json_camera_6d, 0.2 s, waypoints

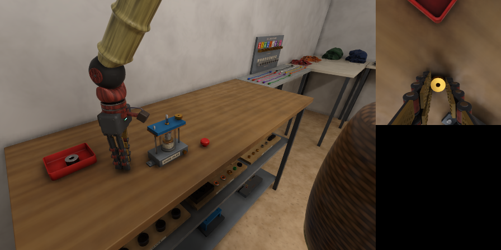R -201 112 586, -2 87 49, 12 -49 87, 24. Camera 409, 1 -87 -49
{"arm": {"position": [-0.201, 0.112, 0.586], "rotation": [-0.993, -0.075, 0.093, 0.117, -0.486, 0.866], "gripper": 0.024}}

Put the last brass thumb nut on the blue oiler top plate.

{"arm": {"position": [-0.200, 0.097, 0.579], "rotation": [-0.998, -0.042, 0.036, 0.052, -0.489, 0.871], "gripper": 0.010}}
